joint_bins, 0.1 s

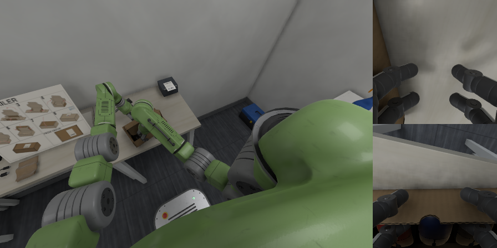R joints -23 -8 59 63 44 -129 -35, 521 -22 832, 20 4 -98, -24 97 -1, 56, tips 18 -36 146, 18 36 146, -18 36 147, -18 -37 147. L joints -11 50 16 27 162 99 -9, 708 24 823, 13 -24 -96, 98 20 8, 36, tips 19 26 146, 18 -27 147, -18 -26 146, -18 26 146. Torso joints 646. Base. Camera 97 -33 1481, 49 -26 -83, -46 -89 0

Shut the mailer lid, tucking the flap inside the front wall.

128 128 128 128 128 128 128 114 128 128 128 128 128 128 128 128 128 128 128 128 129 127 134 129 124 137 128 76 128 128 128 128 129 128 128 128 128 128 128 128 128 128 128 128
